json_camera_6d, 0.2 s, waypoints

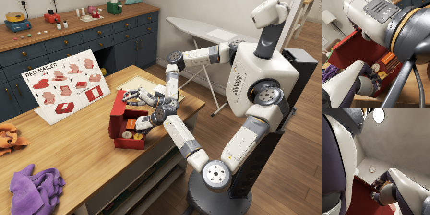R -170 -32 1065, -95 20 23, -30 -75 -59, 11, tips 15 35 124, 24 60 128, 4 61 126, -10 43 56, -22 41 51. L -79 121 1086, -2 68 73, 95 25 -20, 0, tips 15 -40 124, 23 -50 125, 6 -47 122, -10 -41 60, -21 -40 55. Base. Camera 1683, 5 -77 -63
{"right": {"position": [-0.170, -0.032, 1.065], "rotation": [-0.051, 0.633, -0.772, -0.296, -0.748, -0.594], "gripper": 0.011, "thumb": [0.015, 0.035, 0.124], "index": [0.024, 0.060, 0.128], "middle": [0.004, 0.061, 0.126], "ring": [-0.010, 0.043, 0.056], "little": [-0.022, 0.041, 0.051]}, "left": {"position": [-0.079, 0.121, 1.086], "rotation": [0.322, -0.688, 0.651, 0.947, 0.249, -0.205], "gripper": 0.000, "thumb": [0.015, -0.040, 0.124], "index": [0.023, -0.050, 0.125], "middle": [0.006, -0.047, 0.122], "ring": [-0.010, -0.041, 0.060], "little": [-0.021, -0.040, 0.055]}, "base": [0.000, 0.000, 0.000]}

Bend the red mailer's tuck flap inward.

{"right": {"position": [-0.167, -0.036, 1.061], "rotation": [-0.060, 0.637, -0.769, -0.349, -0.735, -0.582], "gripper": 0.030, "thumb": [0.015, 0.026, 0.124], "index": [0.024, 0.074, 0.123], "middle": [0.005, 0.067, 0.126], "ring": [-0.010, 0.041, 0.062], "little": [-0.021, 0.039, 0.056]}, "left": {"position": [-0.079, 0.128, 1.089], "rotation": [0.318, -0.690, 0.650, 0.948, 0.239, -0.210], "gripper": 0.000, "thumb": [0.016, -0.044, 0.123], "index": [0.023, -0.048, 0.124], "middle": [0.006, -0.049, 0.124], "ring": [-0.010, -0.041, 0.060], "little": [-0.021, -0.040, 0.055]}, "base": [0.000, 0.000, 0.000]}
